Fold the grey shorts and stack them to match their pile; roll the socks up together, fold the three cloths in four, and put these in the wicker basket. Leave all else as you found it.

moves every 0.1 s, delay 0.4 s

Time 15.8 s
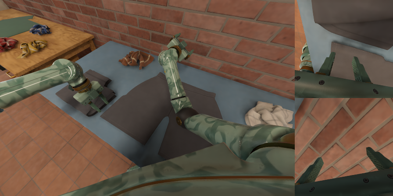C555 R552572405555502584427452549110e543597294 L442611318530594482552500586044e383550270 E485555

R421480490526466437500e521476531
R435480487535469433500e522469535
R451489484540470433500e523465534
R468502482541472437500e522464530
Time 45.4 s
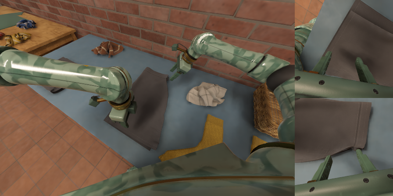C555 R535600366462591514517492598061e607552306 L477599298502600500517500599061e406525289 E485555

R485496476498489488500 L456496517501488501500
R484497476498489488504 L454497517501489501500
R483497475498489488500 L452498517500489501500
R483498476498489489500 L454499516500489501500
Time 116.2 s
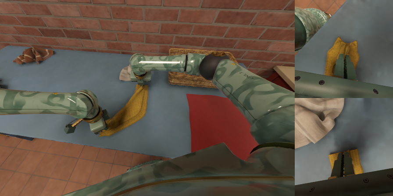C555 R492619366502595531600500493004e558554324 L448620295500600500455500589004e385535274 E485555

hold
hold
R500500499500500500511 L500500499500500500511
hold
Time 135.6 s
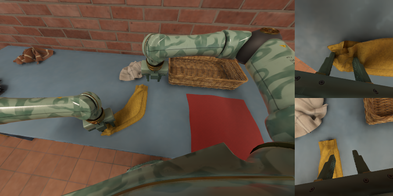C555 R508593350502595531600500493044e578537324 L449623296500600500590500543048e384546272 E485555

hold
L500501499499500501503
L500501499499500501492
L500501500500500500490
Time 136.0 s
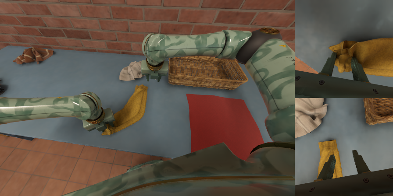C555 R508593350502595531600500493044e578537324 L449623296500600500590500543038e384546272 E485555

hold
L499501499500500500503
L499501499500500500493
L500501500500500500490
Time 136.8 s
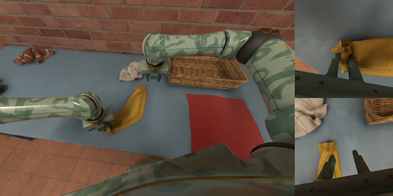C555 R508593350502595531600500493044e578537324 L449622295500600500591500543015e384546272 E485555

hold
hold
hold
hold
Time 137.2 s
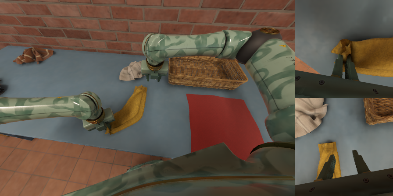C555 R508593350502595531600500493044e578537324 L449622296500600500591500542008e384546272 E485555

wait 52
R500499500500499500500
R498500501501496500500
R496501502502494500500
R495501502503492500500
R494500503504489501500
R492500504505486501500e503504499
R490500505506484500500e502504499
R489500505507482500500e502506499
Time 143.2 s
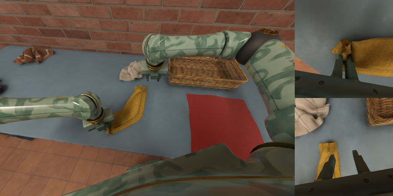C555 R507593351500595532600500498044e578537324 L449622296500600500591500542008e384546272 E485555

R488499505509480500500
R486498506511478500500
R484496507512476499500
R484494507514474498500
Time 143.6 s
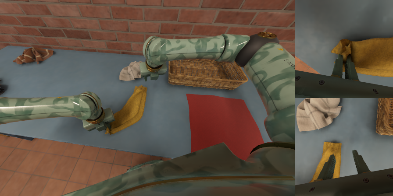C555 R503593353492592539598499521044e579540323 L449623296500600500591500542008e384546272 E485555

R483492506517473497500
R482490506520472496500e505513497
R481487507523471495500e505515496
R481483507527470493500e506514495
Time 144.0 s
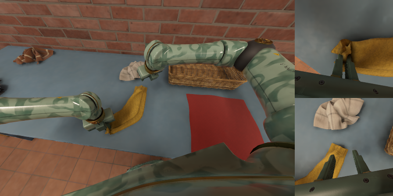C555 R497592356478585549585491552044e581544322 L449622296500600500591500542008e384546272 E485555

R482479507531471492500e506512495
R483475507535471490500e507512495
R484471508541472487500e507513495
R486466507545475485500e507513494
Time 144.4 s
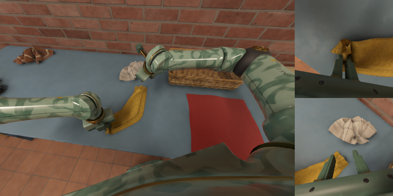C555 R489587359461570560554465576044e583550321 L449622296500600500591500542008e384546272 E485555

R488462504549478483500e506512494
R490460501551481482500e507510494
R492461497553485480500e507510495
R494462492555488479500e506509495
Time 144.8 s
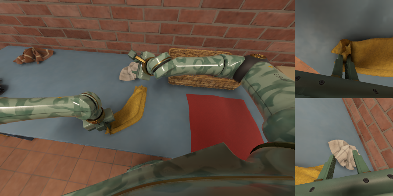C555 R482578362445546570518425564044e585553319 L449623296500600500591500542008e384546272 E485555

R494465486556491479500e506509494
R495468481557494478500e506509494
R495474476557497477500e506509494
R495480473558499477500e506509494
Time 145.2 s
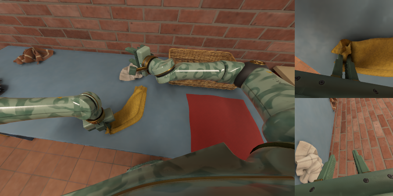C555 R477560362431505572477404485044e588558317 L449623296500600500591500542008e384546272 E485555

R495485470558501478500e506508494
R496491468558503478500e505508494
R496496468559504479500e506508494
R496502469557505480500e505508494
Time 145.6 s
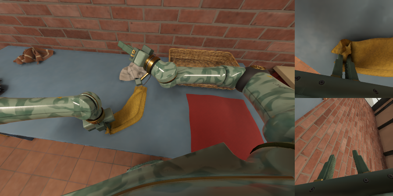C555 R475548355423479560456450426044e590561315 L449623296500600500591500542008e384546272 E485555

R496507471556506482500e505507494
R496511472556507483500e504506495
R497516475554507484500e505505495
R498519479551507485500e505504495
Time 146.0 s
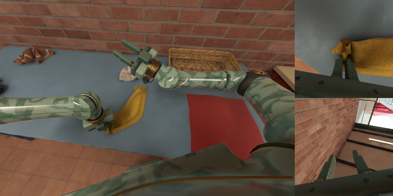C555 R473544342414464537450539422044e592564312 L449623296500600500591500542008e384546272 E485555

R499520483550507486500e505503495
R499520486548507487500e504503496
R499521489545506487500e504503496
R500521492542505488500
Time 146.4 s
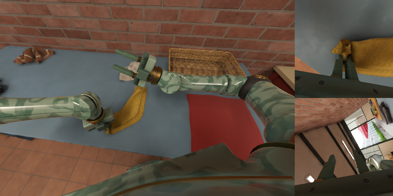C555 R471550330407467517464592485044e594567310 L449622296500600500591500542008e384546272 E485555

R501520494539505490500
R501518496536505491500
R501517499533504491500
R502515500529504492500
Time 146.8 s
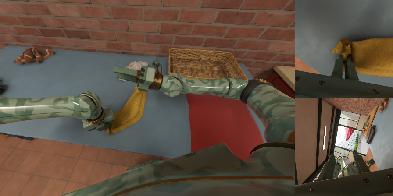C555 R471560324402481507489579560044e596569307 L449623296500600500591500542008e384546272 E485555

R502513501525503493500
R502511501522502494500
R502508502518502495500
R502507501514502496500
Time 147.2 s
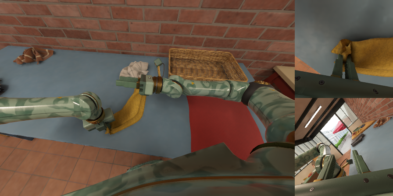C555 R471567323401491507502543590044e597570306 L449623296500600500591500542008e384546272 E485555

R501505501510501497500
R500502500506501498500
R500501500
hold
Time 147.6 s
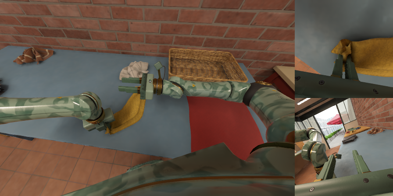C555 R472572324400498509508510599044e598570305 L449623296500600500591500542008e384546272 E485555

hold
L500500499500499500500
L501494500500497500500
L502487500500495500500
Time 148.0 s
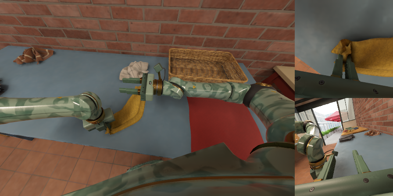C555 R473574324401500510510500599044e598571305 L449623296500600500591500542008e384546272 E485555

L503482501500495501500
L503481501499495501500
L502481502499494500500
L502480503500494500500
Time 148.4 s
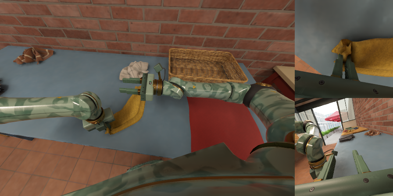C555 R473574324401500510510500599044e598571305 L449622296500600500590500544007e384546272 E485555

L502479503500494500500
L502479504500494500500
L502479506500492500500
L501478508500489500500
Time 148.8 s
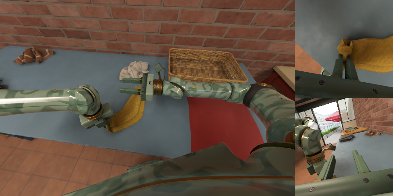C555 R473574324401500510510500599044e598571305 L450614296500600500586500552007e384540273 E485555

L501476511500488500500
L502475513500488500500
L503475516500487500500
L503474518500487500500
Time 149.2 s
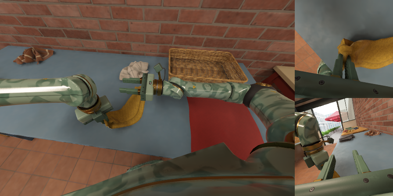C555 R473574324401500510510500599044e598571305 L451604299500600500579500562007e385531274 E485555

L503474519500488500500
L503475519500488500500
L503476519500488500500
L503477518500487500500
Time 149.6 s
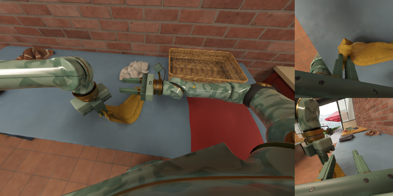C555 R473574324401500510510500599044e598571305 L452594304500600500567500574007e387525275 E485555

L503478517500486500500
L504479516500486500500
L505480516500485500500
L506481516500484500500
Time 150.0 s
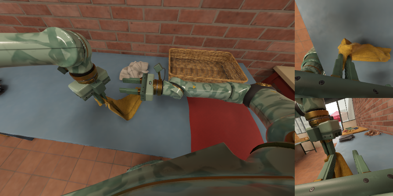C555 R473574324401500510510500599044e598571305 L453583312500600500553500585007e391517277 E485555

L507481516500484501500
L507483515500486501500
L505489509500492500500
hold
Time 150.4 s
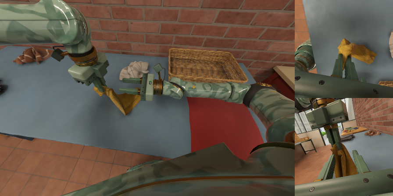C555 R473574324401500510510500599044e598571305 L455574320500600500533500594007e396511278 E485555

hold
L500500499501500500500
hold
hold
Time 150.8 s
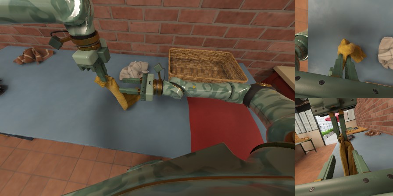C555 R473574324401500510510500599044e598571304 L458568326500600499515501599007e402506280 E485555

hold
hold
hold
hold
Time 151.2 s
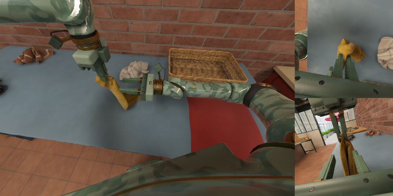C555 R473574324401500510510500599044e598571305 L458568326500600500514500599007e402506280 E485555

hold
hold
hold
R500499499501500500522
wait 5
L508499498
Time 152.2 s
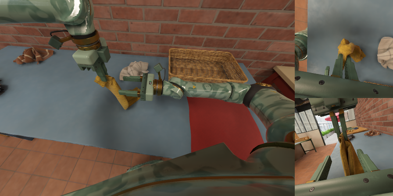C555 R473574324401500510510499599066e598571305 L458568326500600500514500599007e402506280 E485555

L515499497
L519499497
L519499497
L519499496
L519500496
L519500496
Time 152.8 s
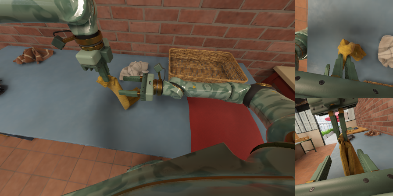C555 R473574324401500510510499599066e598571305 L461568325500600500515500599007e404505281 E485555

L517499497
L511499498
hold
hold
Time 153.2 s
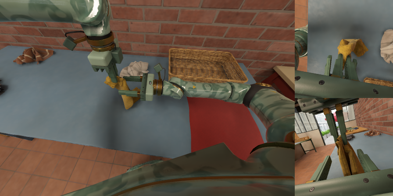C555 R473574324401500510510499599066e598571305 L469568324500600500515500599007e410504283 E485555

hold
hold
hold
hold
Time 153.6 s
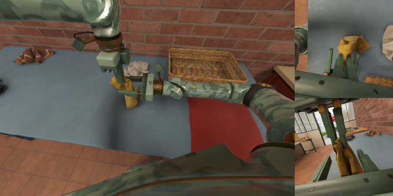C555 R473574324401500510510499599066e598571305 L474568323500600500515500599007e413504285 E485555

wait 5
R500500500500500500484
hold
hold
hold
R500499499500500500483
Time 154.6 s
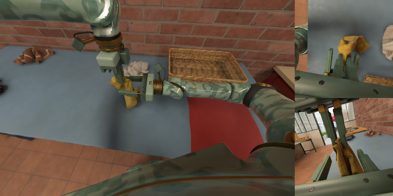C555 R473574324401500510510499599066e598571305 L474568323500600500515500599007e413504285 E485555

hold
hold
hold
R500500500500500500484
